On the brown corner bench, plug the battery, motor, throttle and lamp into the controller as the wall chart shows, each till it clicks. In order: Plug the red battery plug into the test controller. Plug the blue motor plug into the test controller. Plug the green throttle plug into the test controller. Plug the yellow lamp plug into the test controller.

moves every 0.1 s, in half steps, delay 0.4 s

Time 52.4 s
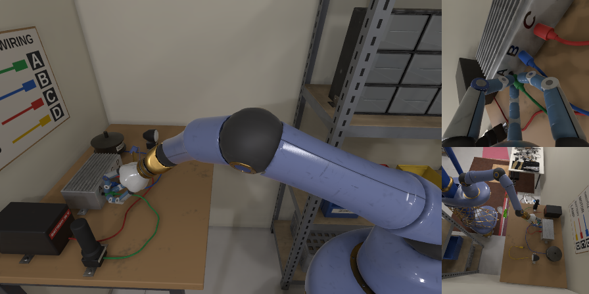C533 R422622381421561502561579498010t500489644i514505645m487505645e515542325

R493504500t500499500m512497494
hold
hold
Rt500502499i490496495m510495495
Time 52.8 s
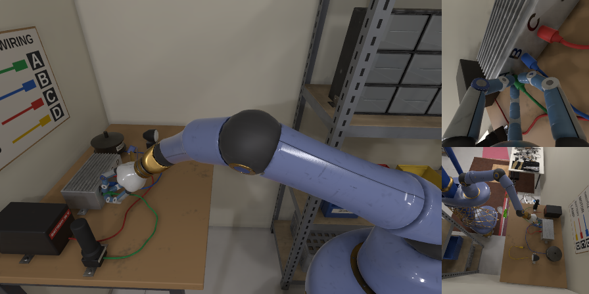C533 R420622381421561502561579498010t500490644i514506645m487506645e515544326

R497502499t500501499i491497496m509496496
R499504498t500496501i496500498m503499498
R502504499500498504500t500491503i502504501m497503501
R502504499499498510500t500490503i504505501m495504501
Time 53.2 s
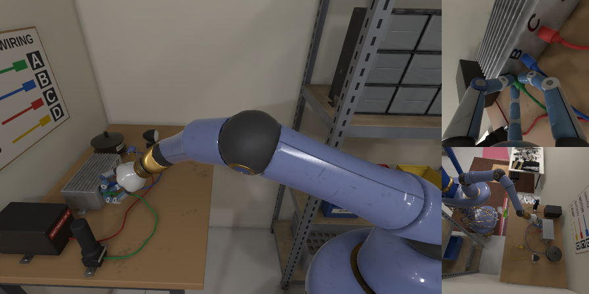C533 R420622381421561503561579498011t500489644i514506645m487506645e515544326

R504506500499498514500i504504501m495504501e498504501
R506508499499500522500i504504501m497503501
R506510499500500523500t500497501i503503501
R505512501500500523500
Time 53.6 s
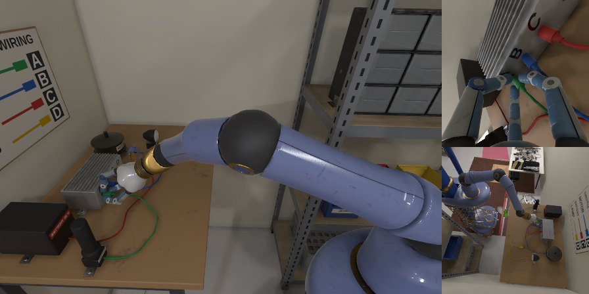C533 R420622381420560502560580499015t500486644i515507645m486507645e515544326

R505512501501500521500i501502501
R504512502500502516500
R503510501500500512500t500505500i496499500m504497500
R503510501499500505500i495498500
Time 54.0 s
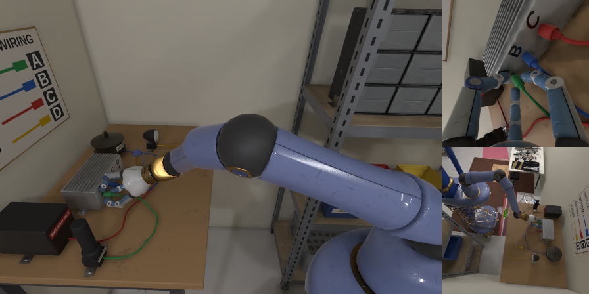C533 R421623380412547501547588499027t500479646i519510646m482511647e514545326

Rt500505500i495498500m505497500
Rt500505500i496498500m505497500
Rt500499500i495498500m505497500
Ri499500500m505497500
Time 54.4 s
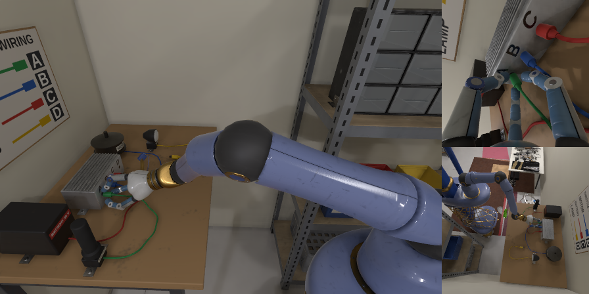C533 R421624381408538502538592500025t500480647i518510647m482511647e514549327

Rt500505498i495498497m505497497
Rt500514494i486493491m514492491
Rt500522489i476487484m523487483
R500502500t500520490i477488485m522488484
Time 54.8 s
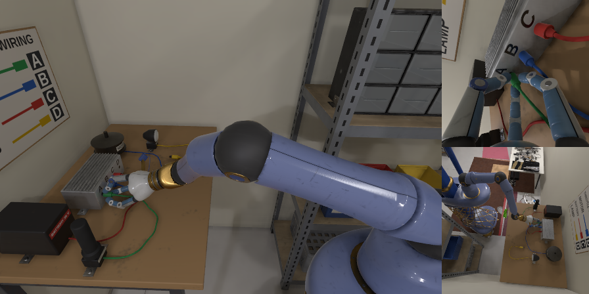C533 R422624381407538502538593499015t500483647i513507647m488507648e513549328

Rt500521489i475486483m524486482
R500502500t500523487i473485480m527485479
R497502499t500525485i470483477m529483476
R493502500
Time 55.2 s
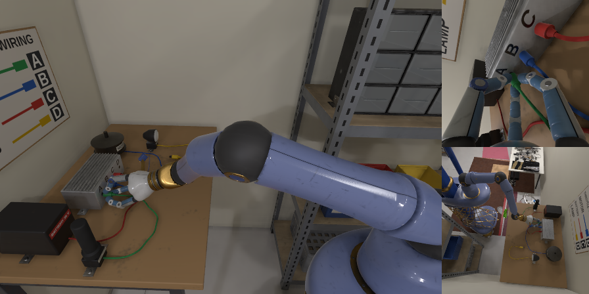C533 R421624381407538502538593499011t500485646i512506646m489506646e513549328

R488502500
R484504500m529483476
R480504498
R476504498
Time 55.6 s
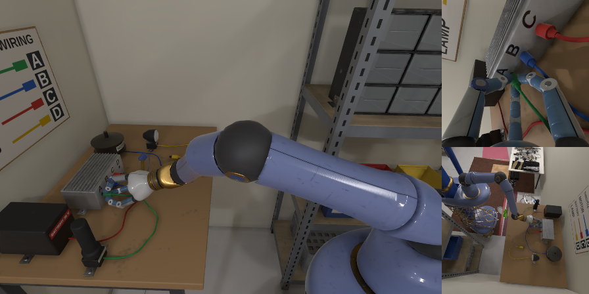C533 R421624381407538502538593499011t500486646i512507646m490506646e514549328

R473504498
R476504498
hold
hold
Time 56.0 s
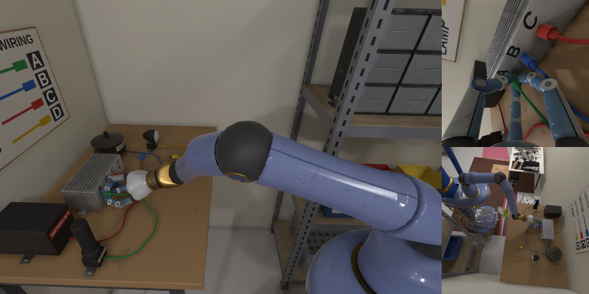C533 R420624381407538502538593499010t500487645i512507646m490507646e513549328

R493506500e499502494
R506506499t500522487i472482478m528482477
R508506498t500516491i479486485m521487485
R506504499t500503497i494496495m505497495
R506504499t500494500i505503500m494504500
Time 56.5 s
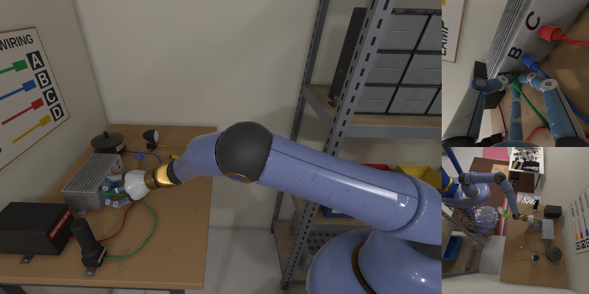C533 R419623381408538502538592499010t500488645i511508646m490507646e513550328

R506502499t500493501i507505501m492505501
R509502499t500494501i507505501m492506502
Ri506505501m496503501
R503502501t500499500i504504501
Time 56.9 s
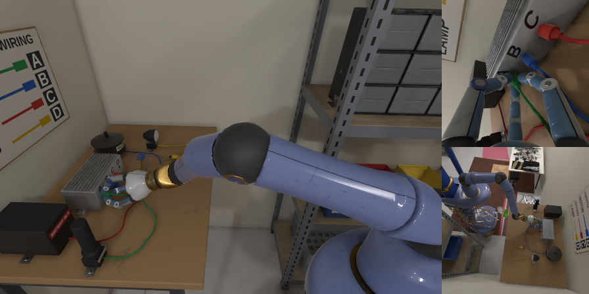C533 R420624381407538502538593499012t500485646i512506646m489506646e513550327

Rt500501500
hold
hold
R514492508
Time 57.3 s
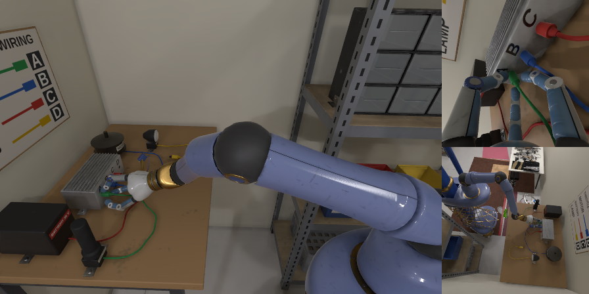C533 R421624380407538502538593499028t500478647i519510646m481511647e513549327

R529480517501500497500i501501501
R544472539500500493500
R556474557499500491500i500500501
R563480574499500491500i500499500e517476536
R564486578499500491500m501499500e515486540
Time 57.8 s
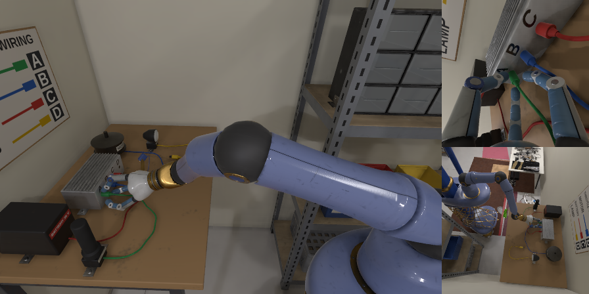C533 R422623381407538502538593499028t500479647i520512647m481511647e514548327

R561490582499500491500i499498499e516492546
R562492587499500491500i499499499e518496552
R562498587499500491500e517504555
R559500586499500491500e517508555
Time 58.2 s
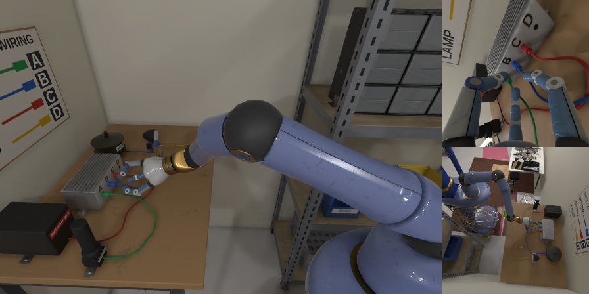C533 R433618392410543502543590499029t500479647i520512648m481511647e517542332

R559504586499500491500e520512556
R560506588501500490500e522516559
R560510588501500490500e523524561
R556514585500500493500e524528560
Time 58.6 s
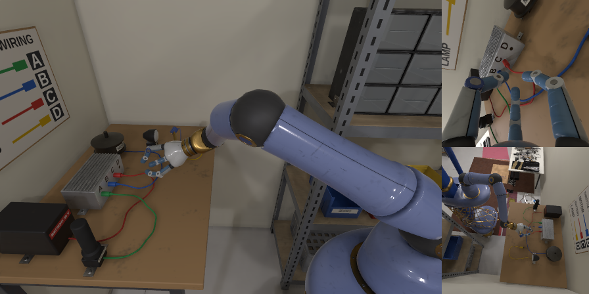C533 R446616409413548502548588499027t500479647i519511646m482510647e520542343

R549520573500500493500e523530554
R538520559
R527520540500500496500
R517520525
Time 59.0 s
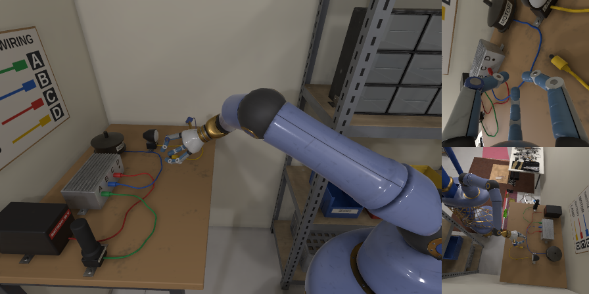C533 R459617427416555502555584499027t500479647i519511646m482510647e525546355

R507516512
R502512503502502499500
R500508500
hold
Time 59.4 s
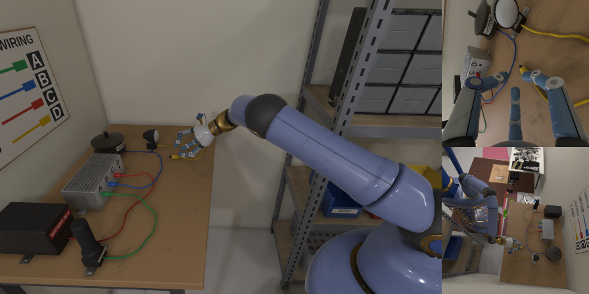C533 R468621440419558501558581499027t500479647i519511646m482510647e529552365

hold
hold
R492504498500502500500
R483510499500504500500
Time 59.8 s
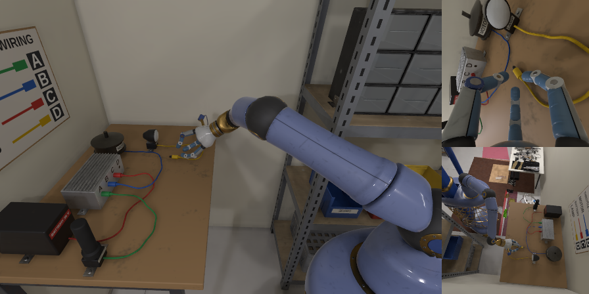C533 R469623441419559502559581498027t500479647i519511646m482510647e529554366

R472518496500508500500
R467522496500510500500
R473522498500510500500
R483522499500508500500t500503500i498499500m503499500
